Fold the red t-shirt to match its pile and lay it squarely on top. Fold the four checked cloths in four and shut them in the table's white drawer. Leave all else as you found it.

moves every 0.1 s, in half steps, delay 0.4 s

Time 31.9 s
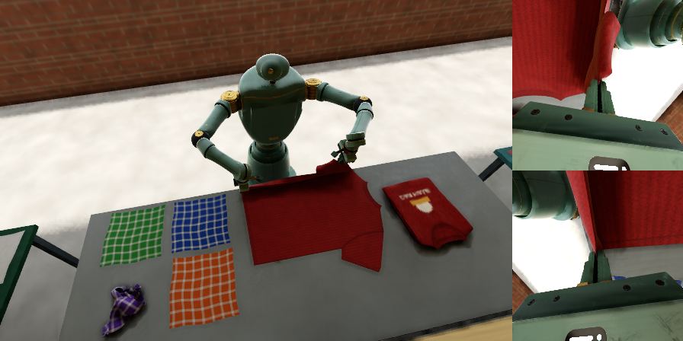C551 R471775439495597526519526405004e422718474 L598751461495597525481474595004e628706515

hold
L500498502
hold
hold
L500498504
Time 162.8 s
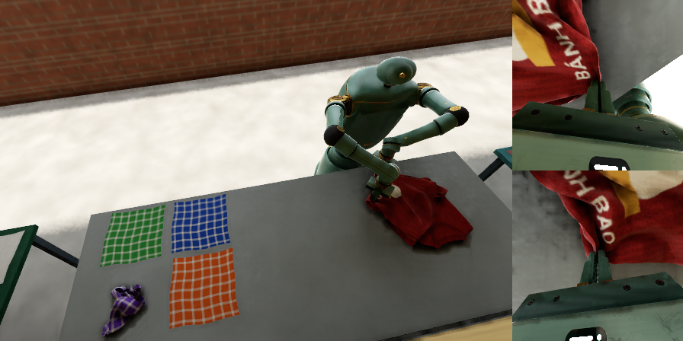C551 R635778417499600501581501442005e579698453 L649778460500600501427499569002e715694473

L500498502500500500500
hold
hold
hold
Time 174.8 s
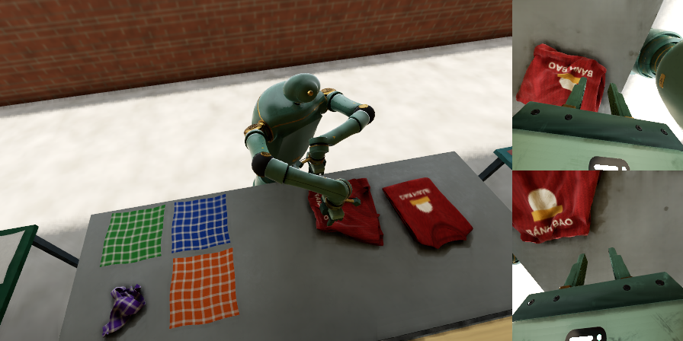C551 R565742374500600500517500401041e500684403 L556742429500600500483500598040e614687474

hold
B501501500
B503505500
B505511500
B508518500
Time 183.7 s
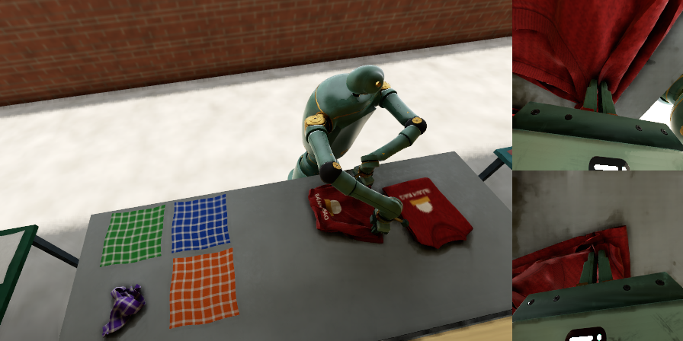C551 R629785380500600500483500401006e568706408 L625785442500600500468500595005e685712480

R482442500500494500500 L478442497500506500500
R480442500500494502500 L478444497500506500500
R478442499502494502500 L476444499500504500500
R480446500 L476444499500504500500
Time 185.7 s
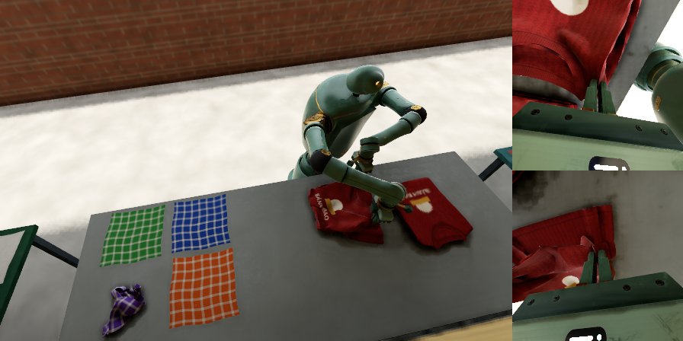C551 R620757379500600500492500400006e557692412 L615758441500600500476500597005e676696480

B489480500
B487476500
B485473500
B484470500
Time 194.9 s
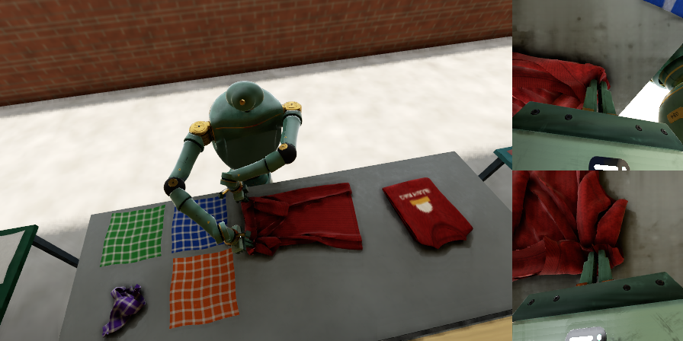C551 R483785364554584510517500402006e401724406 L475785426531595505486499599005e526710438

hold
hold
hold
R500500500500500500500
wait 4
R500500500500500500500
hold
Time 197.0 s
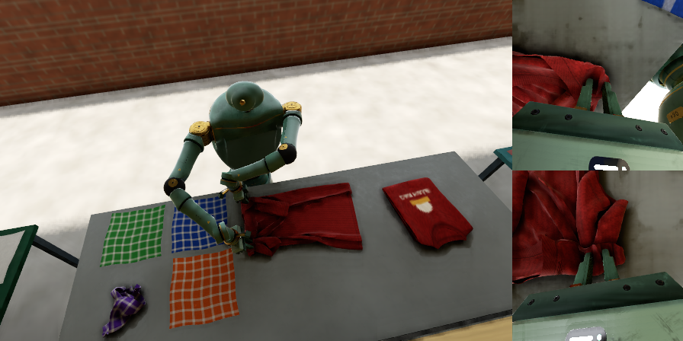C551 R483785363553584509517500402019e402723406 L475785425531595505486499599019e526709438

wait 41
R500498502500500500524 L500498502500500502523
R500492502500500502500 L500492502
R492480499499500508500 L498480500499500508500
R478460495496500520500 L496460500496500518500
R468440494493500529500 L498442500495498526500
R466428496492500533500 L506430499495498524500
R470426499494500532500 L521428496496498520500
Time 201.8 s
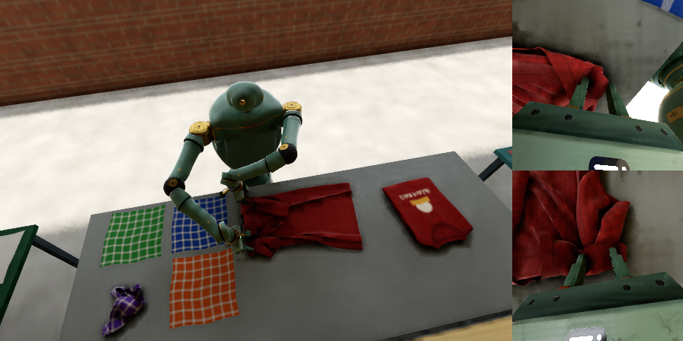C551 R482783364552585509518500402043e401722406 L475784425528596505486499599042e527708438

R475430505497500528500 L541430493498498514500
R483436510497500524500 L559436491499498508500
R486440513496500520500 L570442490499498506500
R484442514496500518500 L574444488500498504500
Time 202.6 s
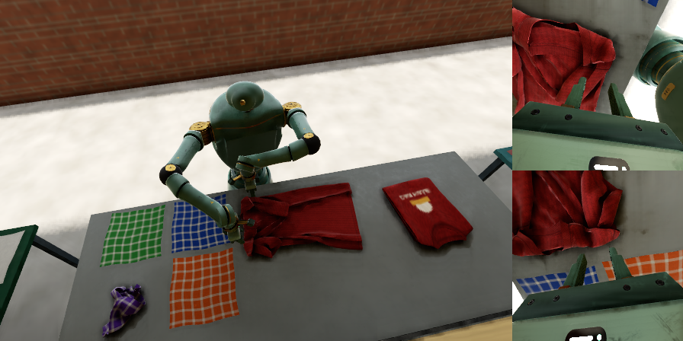C551 R472758365519598503517499402043e404698407 L490758422506600501484500599042e556694442

R486450518496500516500 L578450489500498504500
R486452518498500514500 L580452491500498504500
R488454521499500512500 L581454493
R489454523499500508500 L581456495
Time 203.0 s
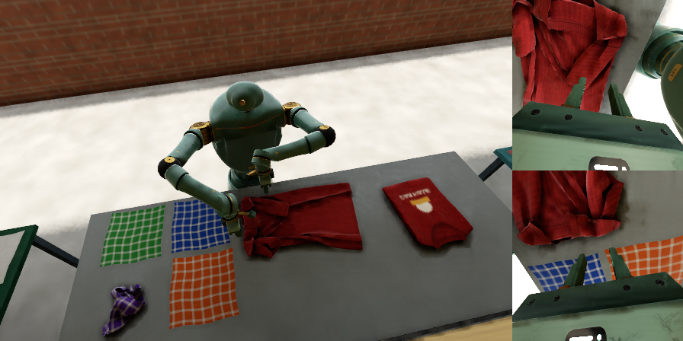C551 R470748368510600501517500402043e406690409 L504748420503600500484500599042e572690449

R489454525 L581456495502500500500
R489456527 L581458495e544500539
R489460529 L583460495e540496541
R488460531 L585462496e534492540
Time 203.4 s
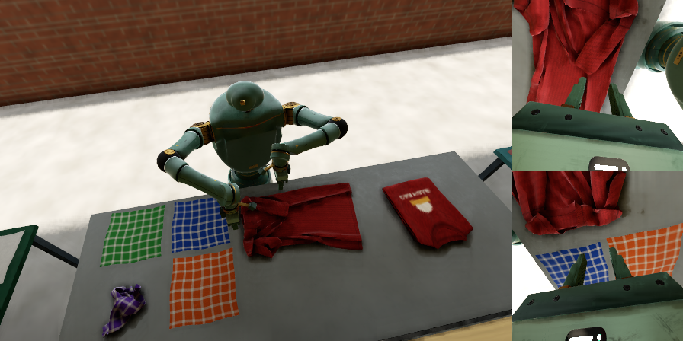C551 R467737373500600500517500402043e406682412 L523737418500600499483501598042e584687458

R490460533 L587460498e531490542
R490464535 L587464500e530498538
R490466535 L587466500
R490470535 L581472499
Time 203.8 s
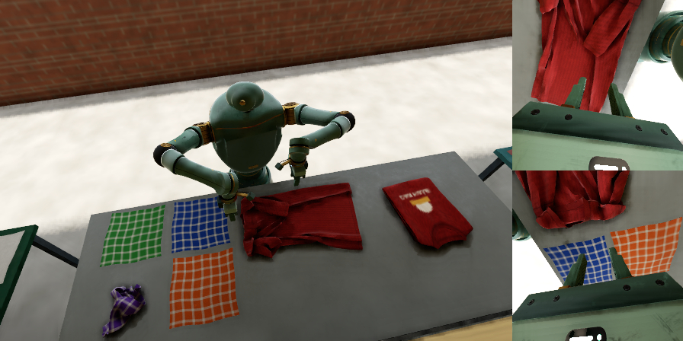C551 R465730378500600500518500402043e403678415 L538730417499600500483500599042e592686467

R491476529 L566478500
R494486519 L544486501
R497494510 L520494500
L504498500
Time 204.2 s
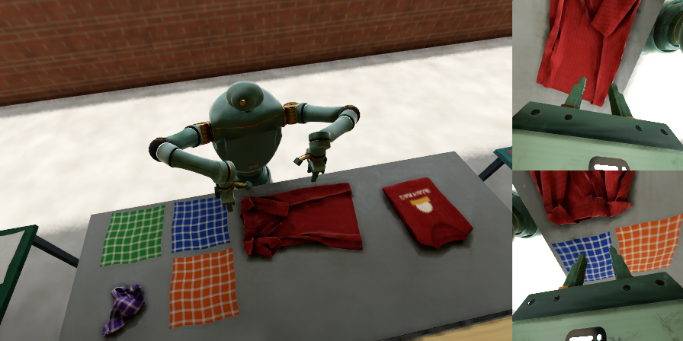C551 R463722386500600499518499402043e399674418 L558722416499600500483500599042e598686474

hold
hold
L500498502
hold
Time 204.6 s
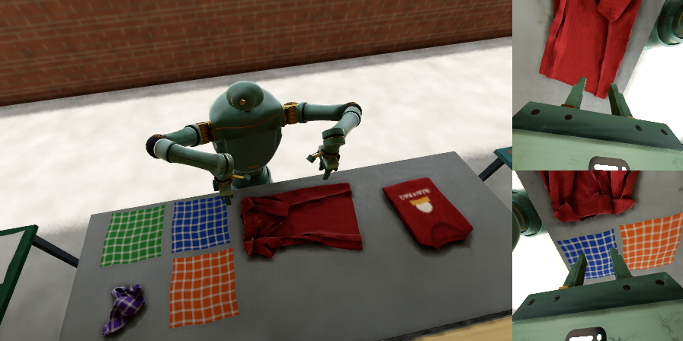C551 R462720388500600500518500402043e398673420 L564720416500600500483500599042e600686477

B500504499
B501513497
B502525494
B503536492
B503546490
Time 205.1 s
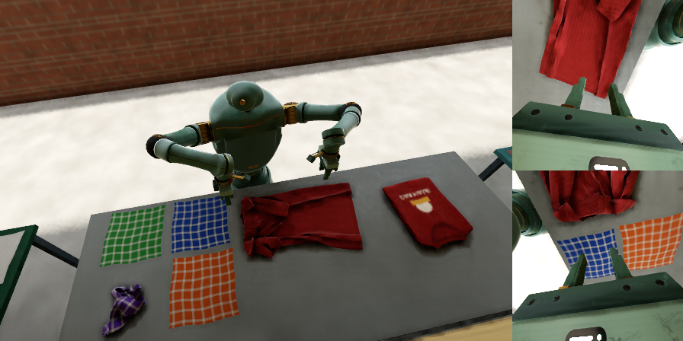C551 R462720388500600500518500402043e398673420 L564720416500600500483500599042e600686477

B504553488
B505559487
B505563486
B505564486
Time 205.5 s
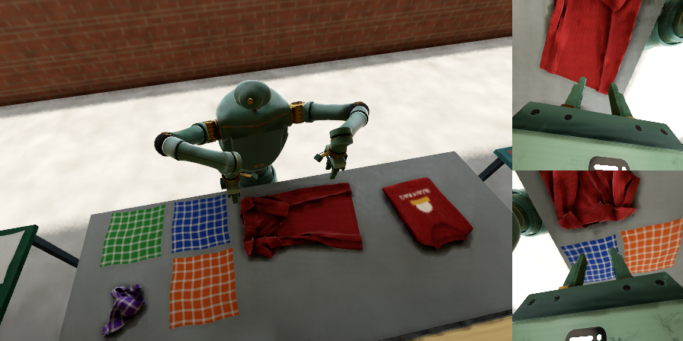C551 R473720392500600500516500401043e410673424 L576720417500600500485500599042e613686477

B505564486
B505561487
B505555488
B504548489
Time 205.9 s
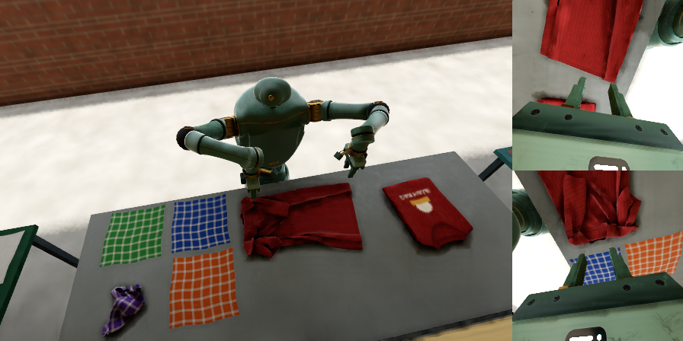C551 R496720398500600500511500401043e431673432 L599720419500600500489500599042e636686476

B503539491
B502528494
L496498502 B501517497
hold
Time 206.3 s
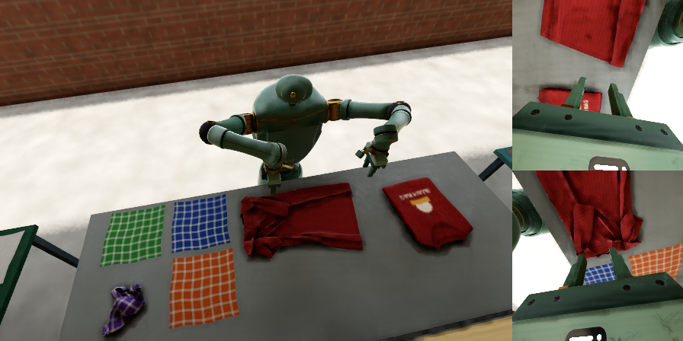C551 R512720401499600500508500400043e451673438 L616720419500600500492500600042e657686475

hold
hold
hold
hold
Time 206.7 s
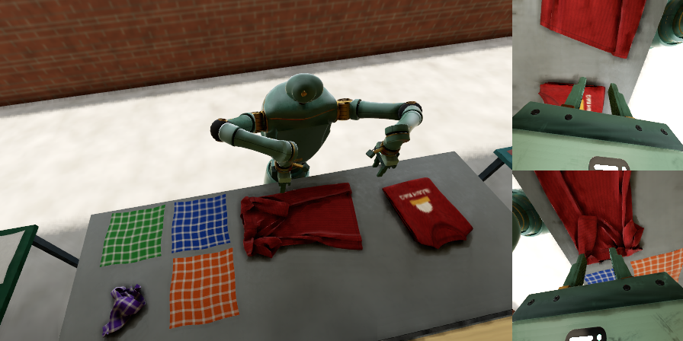C551 R518720402499600500507500400043e458673440 L623720419500600500494500600042e664686475

R500506502 L495516493500500500504
R496516504 L490534485500502500511
R496528504500498500500 L485556474
R496534504500496500497 L482570466500502500509
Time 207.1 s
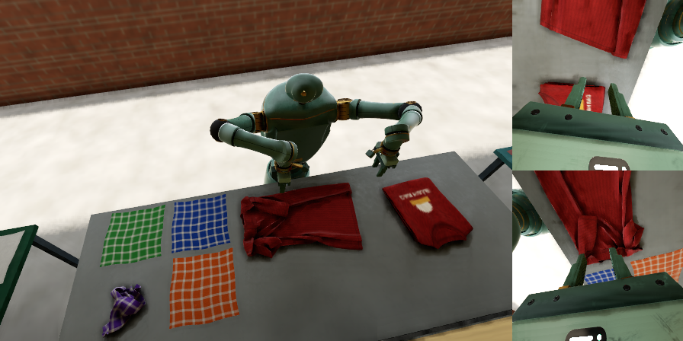C551 R518720402500600500507500400043e458673440 L622720419500600500493500600042e664686475

R496536504 L478578461
R494538503500498500500 L478578461498502500509
R494538503500498500500 L478578463498504500500
R493540505500496498500 L478578463498504500510
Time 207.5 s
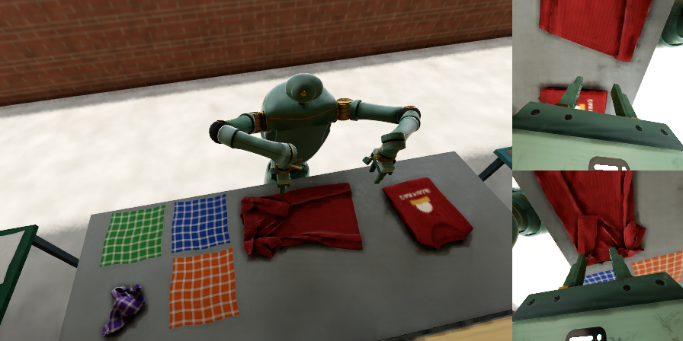C551 R517725402500600500508500400040e456676439 L619730414500600501495499600062e663692470

R493542505500496498500 L478582463
R494542503500496500497 L478580463498502500513
R493544505500496500500 L480580465498504500500
R491550505500496500500 L481582470498504500506
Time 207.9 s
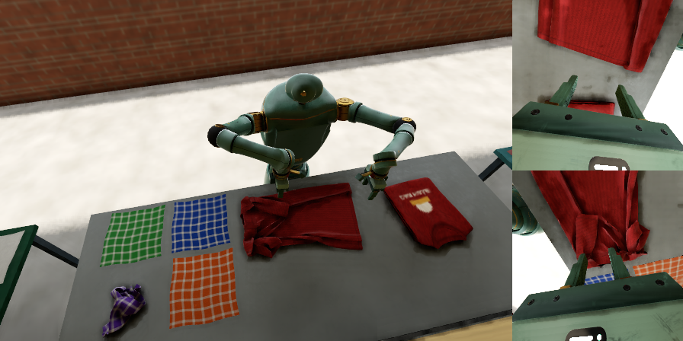C551 R516734403500600500510500401040e453680438 L615747406500600501497499600081e659702462

R489558505500496500500 L481584474498504500500
R487564505500496500497 L482586478498504500500
R485568504500494500500 L482586482498504500500
R483570506 L483582486498504500500
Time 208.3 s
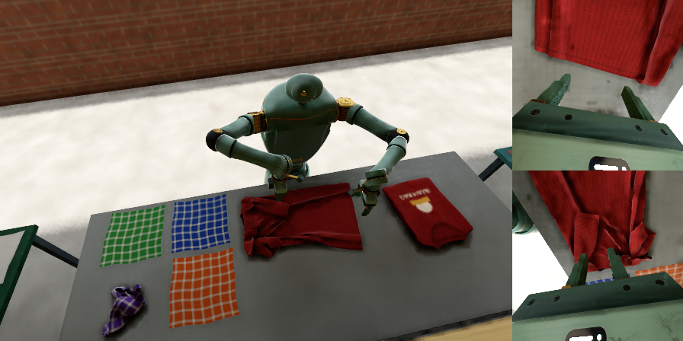C551 R515744403500600500513500401037e451685437 L610765398500600501499499600100e653713457

R485562504500496498500 L489562491498504500500
R487548505500496498500 L494538495
R492526501 L498514498498502502500
R498508502
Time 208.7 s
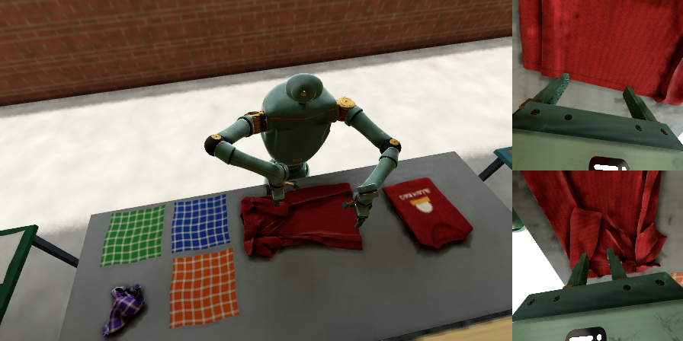C551 R512758404499600500516500401034e448692435 L607783394500600501502499600100e648724454

hold
L500500502
hold
L500500502
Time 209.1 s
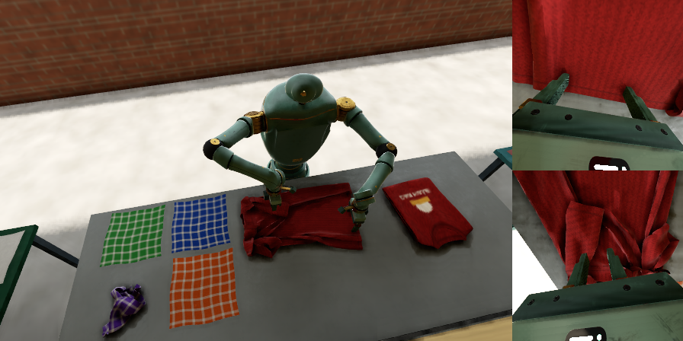C551 R510765404500600500518500402034e446696435 L606788393500600500503500600100e647728454

L500502500
L500504500
L500504502
L500504502
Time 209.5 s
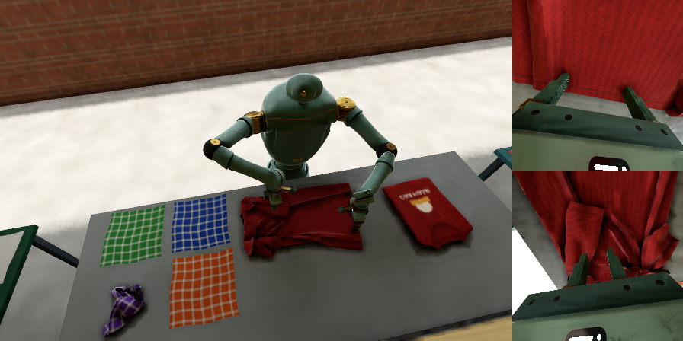C551 R510765404500600500518500402034e447696435 L606788393500600500503500600100e647728454

L502504502
L513504508500498500500
L527504513500496500500
L537504514500494498500
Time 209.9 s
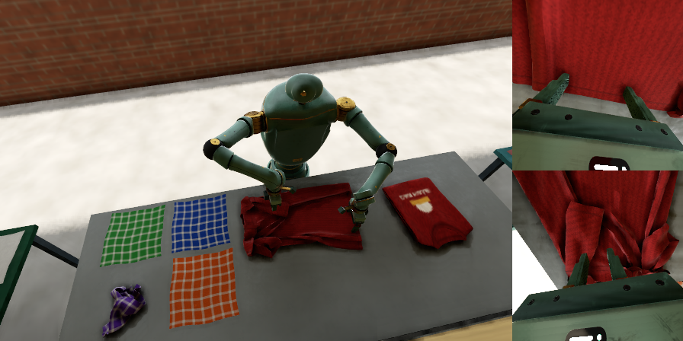C551 R510765404500600500518500402034e447696435 L606789393500600500503500600100e647728454

L539504515500494498500
L536504516500494500500
L536504516500494500500
L536504516500494500500
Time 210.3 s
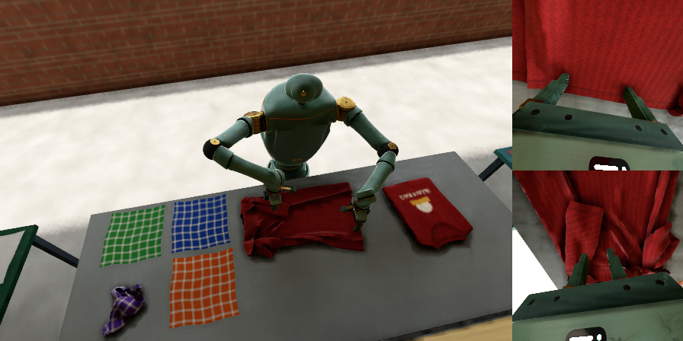C551 R510765404500600500518500402034e447696435 L610789395500600500501500600100e650728456

L538504517500494498500
L538504517502494498500
L536504516500494500500
L536504516500494500500
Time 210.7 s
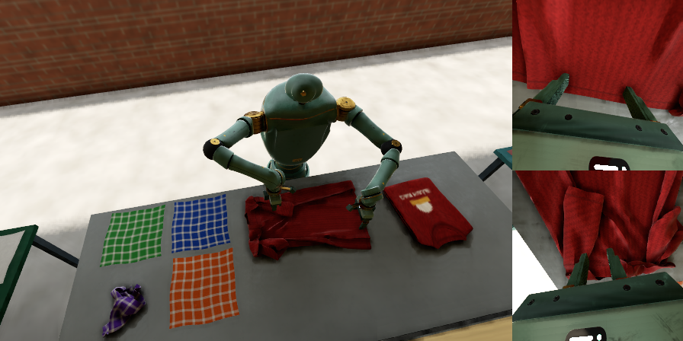C551 R510765404500600500518500402034e447696435 L617789398499600499497501600100e656728460

L535504514
L525504509
hold
L504504502
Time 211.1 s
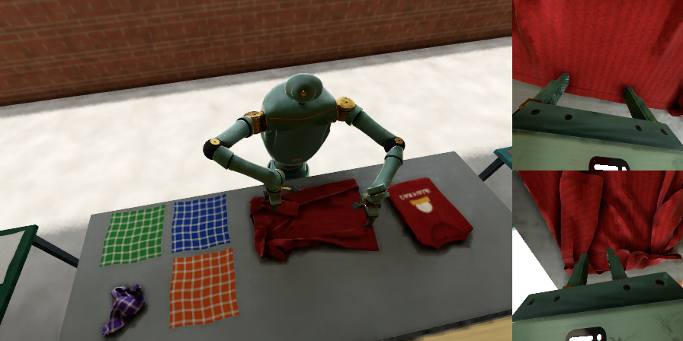C551 R510765404500600500518500402034e447696435 L624789401499600500492500600100e661728464

hold
hold
hold
R500500500
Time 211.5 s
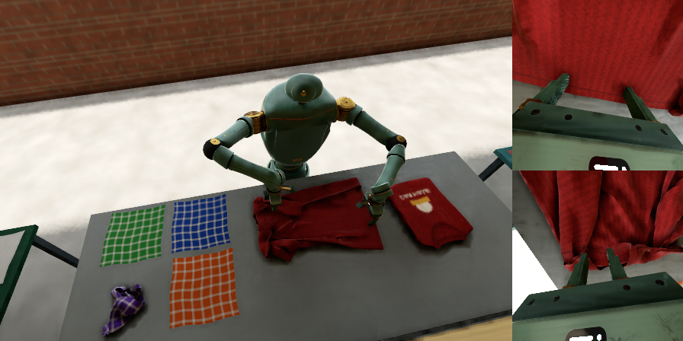C551 R510765404500600500518500402034e447696435 L627789402500600500492500600100e662728466

R494508495500500504500
R489518489499500510500 L502502502
R482530480496500514500
R477538473496500518500 L502504502500498500500
R477544475495500522500
R480546480495500524500
R485550488496500520500
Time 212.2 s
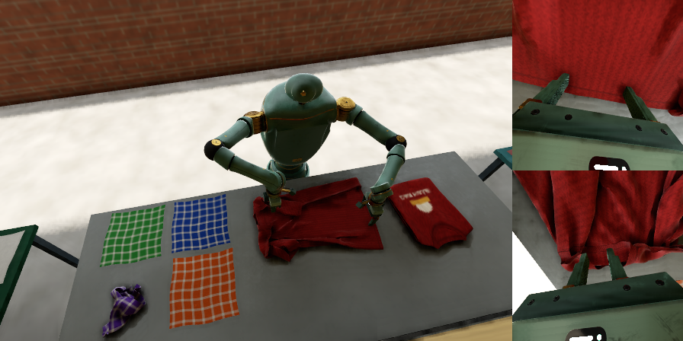C551 R508768402494600499518500402034e449696434 L627789402500600500492500600100e662728466

R488552497496500514500
R494544501497500510500
R496530502497500506500 L502502502
R500514500
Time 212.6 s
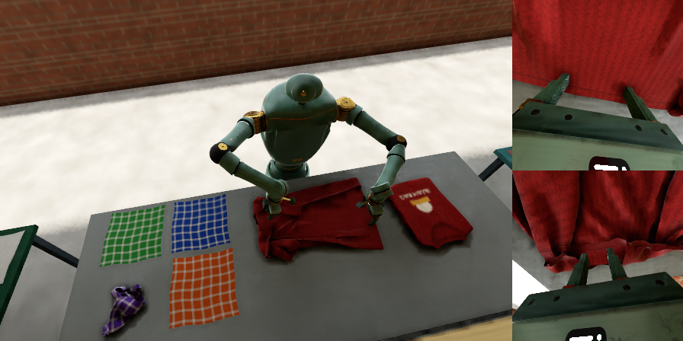C551 R504778397479598497517500402034e455698429 L627789402499600500491500600100e662728466

R500506500500500502500
hold
hold
hold
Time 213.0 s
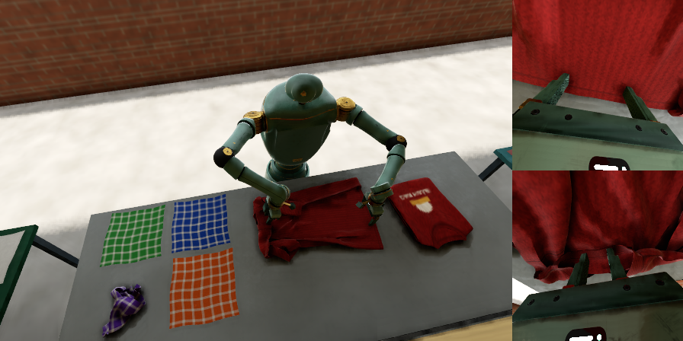C551 R502786397475597495517500401034e458702428 L627789402499600500491500600100e662728466

hold
R500502502
R498504502
R498504500 L502504500
R498502500500500500497
R500504500500500500492
